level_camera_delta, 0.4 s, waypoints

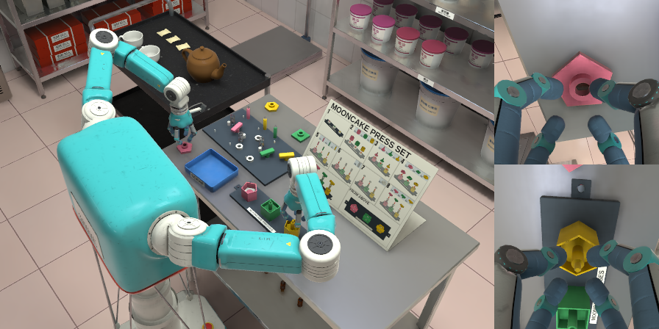R 142 1237 1010, -1 100 2, -100 -1 3, 26, tips 0 -20 123, 20 0 122, 0 20 123, -20 0 123. L -241 1288 1429, 0 100 -1, 95 0 -31, 33, tips 0 23 123, 23 0 123, 0 -23 123, -23 0 123. Base. Camera 1339, 0 71 71, 100 1 0

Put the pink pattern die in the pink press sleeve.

R564530435498500500503t500499500i501500501m500501500r498500500 L500500500500500500499i500500499m500500500r500500500 B500500500
